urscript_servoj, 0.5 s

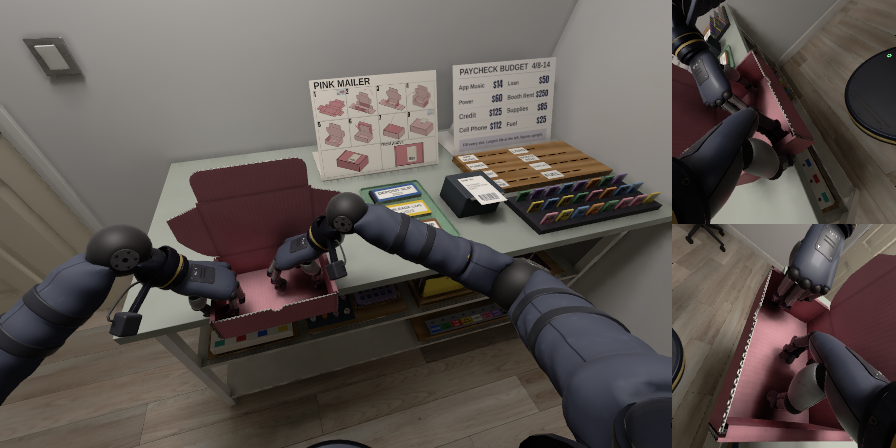R joints 52 28 -60 103 69 -70 -17, 471 -4 817, 1 -1 -100, 19 98 -1, 53, tips 15 13 124, 23 81 125, 7 80 125, -10 40 66, -21 39 60. L joints 40 46 -43 117 77 -83 -34, 426 149 830, 5 14 -99, -5 99 14, 4, tips 17 -35 124, 22 -54 123, 5 -54 122, -10 -42 51, -22 -42 51. Torso joints 614. Base. Head -12 45. Camera 123 -20 1330, 70 -14 -70, -20 -98 0
servoj([0.9104, 0.4863, -1.0511, 1.8023, 1.2034, -1.2241, -0.2987]) # right
rq_move(115) # right
set_thumb([0.015, 0.013, 0.124]) # right
set_index([0.023, 0.081, 0.125]) # right
set_middle([0.007, 0.080, 0.125]) # right
set_ring([-0.010, 0.040, 0.066]) # right
set_little([-0.021, 0.039, 0.060]) # right
servoj([0.7062, 0.7999, -0.7538, 2.0354, 1.3492, -1.4525, -0.5967]) # left
rq_move(243) # left
set_thumb([0.017, -0.035, 0.124]) # left
set_index([0.022, -0.054, 0.123]) # left
set_middle([0.005, -0.054, 0.122]) # left
set_ring([-0.010, -0.042, 0.051]) # left
set_little([-0.022, -0.042, 0.051]) # left
set_torso([0.614])
set_base([0.000, 0.000, 0.0000])
set_head([-0.2013, 0.7786])

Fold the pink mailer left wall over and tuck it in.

servoj([0.9131, 0.4679, -1.0842, 1.7704, 1.1868, -1.2543, -0.2990]) # right
rq_move(119) # right
set_index([0.025, 0.080, 0.126]) # right
set_middle([0.006, 0.078, 0.126]) # right
set_ring([-0.010, 0.040, 0.065]) # right
servoj([0.6654, 0.8231, -0.7240, 1.9994, 1.4168, -1.4201, -0.6388]) # left
rq_move(229) # left
set_thumb([0.016, -0.032, 0.123]) # left
set_index([0.022, -0.058, 0.123]) # left
set_middle([0.006, -0.057, 0.122]) # left
set_torso([0.612])
set_base([0.000, 0.000, -0.0002])
